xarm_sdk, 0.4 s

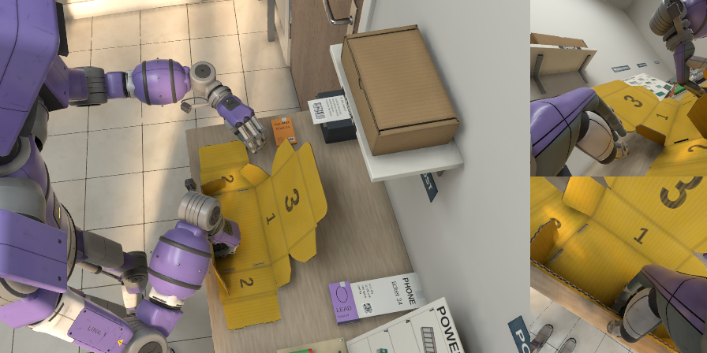R 329 -31 19, -46 1 -89, 89 0 -46, 10, tips 16 32 124, 20 57 124, 4 58 123, -13 57 122. L 468 185 74, 36 -61 -70, -36 60 -71, 9, tips 15 -35 124, 21 -59 125, 4 -59 125, -12 -60 122. Base. Camera 392 -522 1214, 7 47 -88, 98 -18 -2
right.set_servo_cartesian([329.3, -31.0, 19.0, -152.5, -0.5, 89.9])
right.set_gripper_position(89)
right.move_thumb(15.6, 32.5, 124.2)
right.move_index(20.4, 57.4, 123.6)
right.move_middle(4.2, 57.7, 123.1)
right.move_ring(-12.6, 57.4, 121.5)
left.set_servo_cartesian([468.4, 185.2, 73.6, -134.7, -0.1, -149.3])
left.set_gripper_position(84)
left.move_thumb(14.6, -34.6, 124.4)
left.move_index(20.9, -59.1, 125.5)
left.move_middle(4.2, -59.1, 125.4)
left.move_ring(-12.3, -59.8, 121.6)
base.move(0.0, 0.0, 0.0)

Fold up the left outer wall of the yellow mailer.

right.set_servo_cartesian([324.7, -30.9, 11.6, -151.1, -0.4, 90.1])
right.set_gripper_position(116)
right.move_thumb(15.0, 33.0, 124.0)
right.move_index(20.6, 60.6, 124.7)
right.move_middle(4.2, 61.1, 124.9)
right.move_ring(-12.6, 56.9, 121.3)
left.set_servo_cartesian([465.1, 172.2, 56.9, -134.8, 0.0, -149.0])
left.set_gripper_position(90)
left.move_thumb(14.7, -34.1, 124.5)
left.move_index(20.9, -59.2, 125.7)
left.move_middle(4.2, -58.8, 124.8)
left.move_ring(-12.3, -60.0, 121.6)
base.move(0.2, 0.0, 0.0)
